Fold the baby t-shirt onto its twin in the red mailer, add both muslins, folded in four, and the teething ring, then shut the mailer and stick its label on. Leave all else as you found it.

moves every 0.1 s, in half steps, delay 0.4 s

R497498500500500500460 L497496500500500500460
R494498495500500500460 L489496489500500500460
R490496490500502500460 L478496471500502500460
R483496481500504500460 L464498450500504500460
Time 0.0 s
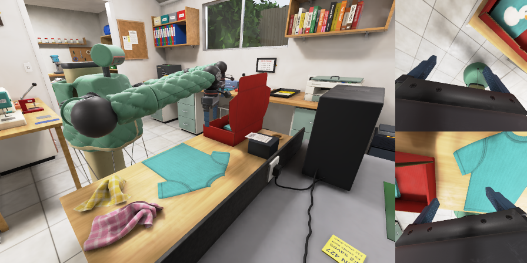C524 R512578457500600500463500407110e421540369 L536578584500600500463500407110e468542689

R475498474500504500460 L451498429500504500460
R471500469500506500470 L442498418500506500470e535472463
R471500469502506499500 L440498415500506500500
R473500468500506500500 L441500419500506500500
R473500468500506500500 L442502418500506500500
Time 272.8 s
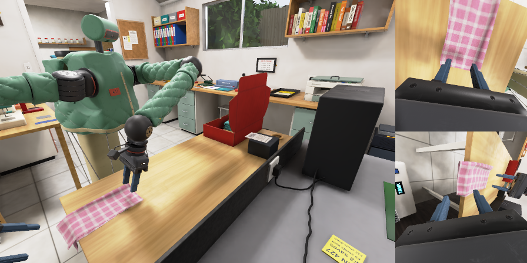C524 R391608325548563561519425563056e266526358 L434608375476596483427494569046e487516499

R493512518517512499500 L497526502
R497510515516508501500 L498524501e488524481
R498506514511504501500e513518490 L498518501
R499504511508502501500e511516491 L498510501
R500498507506502501500e516508491 L498506504
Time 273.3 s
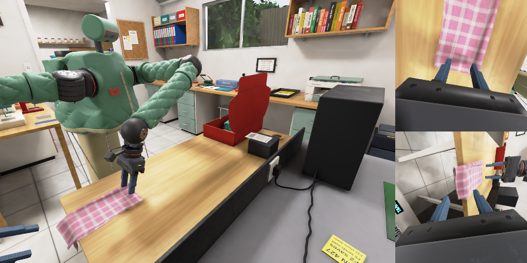C524 R388612328559549564527413542056e264525360 L431613376480596479427500569046e486515499

R499498506503502500500 L498504504
hold
hold
hold
hold
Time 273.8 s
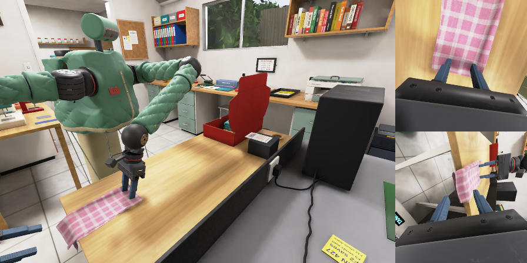C524 R388614331562543566529410532056e264527360 L431617376480596479427500569046e486517498

L502504506
L503504508
L507504512
L508504514
L508504514
L506504511
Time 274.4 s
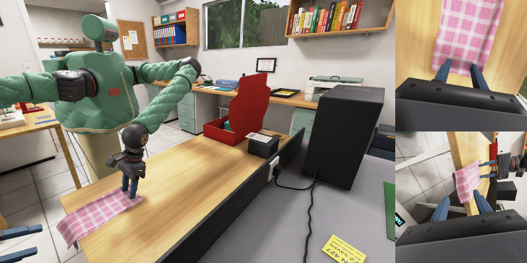C524 R388614331562543566529410531056e264527360 L431617376480596479427500569046e486517498

L504504509
L502504506
hold
hold
hold
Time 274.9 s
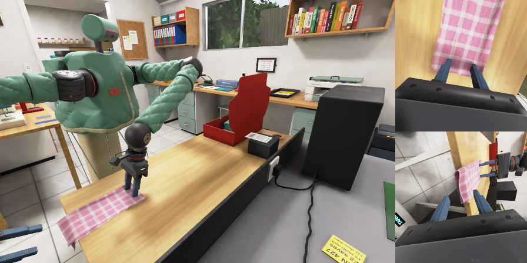C524 R388614331562543566529410531056e264527360 L433617378480596479427500569046e487517500

R505502506502500499500
R510508510505500496500
R515514516506500495500
R517518519505500494500
R520516523505500494500
R521512524505500494500
R522506526506500495500
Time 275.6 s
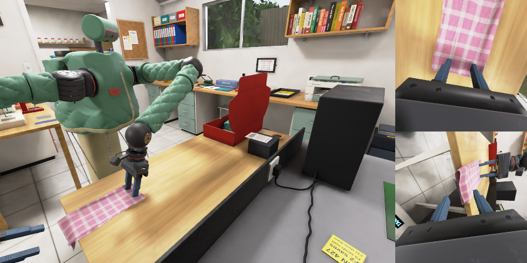C524 R389615332563541566528409530056e265527359 L433617379480596479427500569046e488517500

R523500527
R525500529502500499500
R523498530500500497500
R519498525503500498500
R516496521
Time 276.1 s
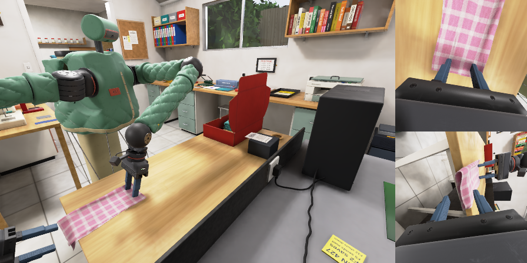C524 R394620337564534568523406525056e270529356 L433617378480596479427500569046e488517500

R511492514502500499500
R507484510
R501482504
R500480503
R498484501
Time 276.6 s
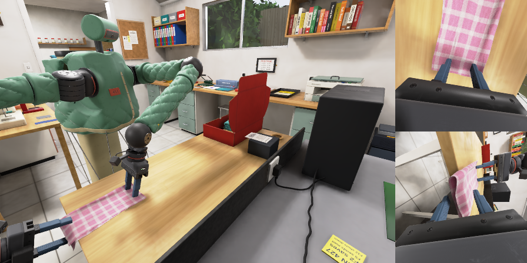C524 R400620343565531569522405523056e272530355 L433617378480596479427500569046e488517500

R497488500
R497492500
hold
hold
hold
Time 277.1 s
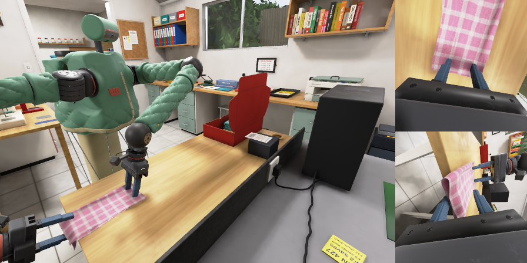C524 R401617344565531569521405522056e271529355 L433617379480596479427500569046e488517500

R500498503500500500495
hold
hold
R497498502499500498495
hold
R500496503500500500495
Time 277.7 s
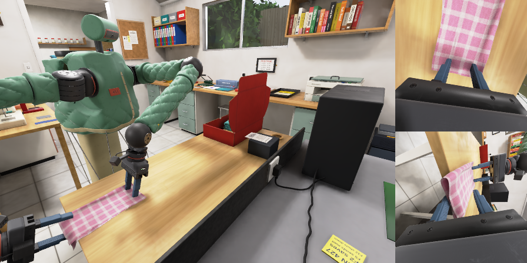C524 R401616344565531569521405522053e271529356 L433617379480596479427500569046e488517500

hold
R500496503500500500495
hold
R498496501500500500495
hold
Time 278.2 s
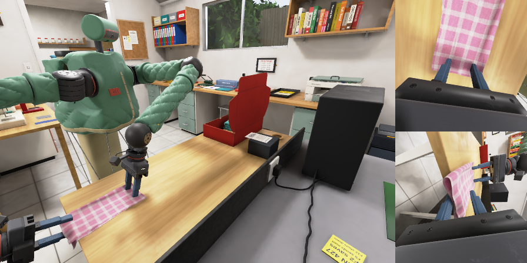C524 R401616344565531569521405522041e271529356 L433617379480596479427500569046e488517500

R500496503500500500495
hold
R500498503500500500495
hold
R500496503500500500495
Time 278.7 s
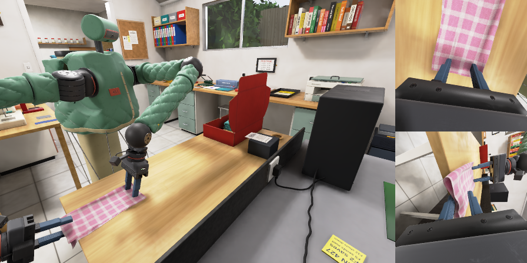C524 R401616344565531569521405522026e271529356 L433617378480596479427500569046e488517500

R500496503
R500496503498500501495
hold
R500496503500500500497
hold
